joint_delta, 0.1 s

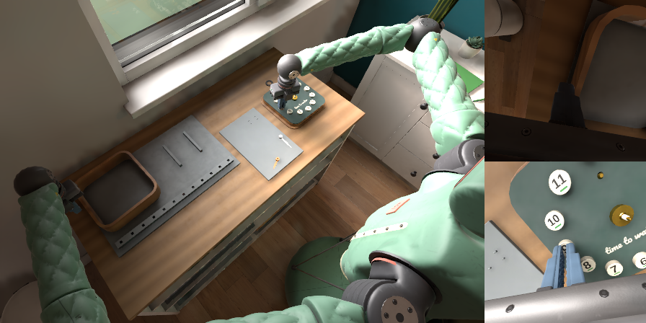R joints 93 53 -98 114 -91 84 87, 706 -237 49, 0 0 -100, -45 -89 0, 6. L joints 100 57 -105 71 -83 85 11, 895 603 91, 0 0 -100, -3 -100 0, 0. Torso joints 527. Base. Camera 303 452 968, 32 -36 -88, -73 -69 1

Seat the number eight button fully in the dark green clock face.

R502501502502502504501502 L501501500502500500501500 B500500500
